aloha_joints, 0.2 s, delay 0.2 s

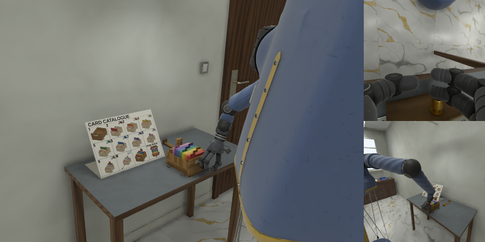R joints 100 119 -140 99 -42 11 20, 222 -753 30, 26 31 -92, 61 68 40, 17, tips 0 -20 158, 15 19 161, -15 19 160. Torso joints 890. Base. Camera 256 607 788, 8 -94 -33, -99 -10 5
[1.739, 2.071, -2.444, 1.736, -0.727, 0.198, 0.357, 0.11, 0.000, -0.020, 0.158, 0.015, 0.019, 0.161, -0.015, 0.019, 0.160, 0.890, 0.000, 0.000, 0.000]

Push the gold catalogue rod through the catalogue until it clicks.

[1.691, 2.122, -2.404, 1.801, -0.731, 0.172, 0.361, 0.40, 0.000, -0.043, 0.170, 0.015, 0.039, 0.169, -0.015, 0.045, 0.171, 0.890, 0.000, 0.000, 0.000]
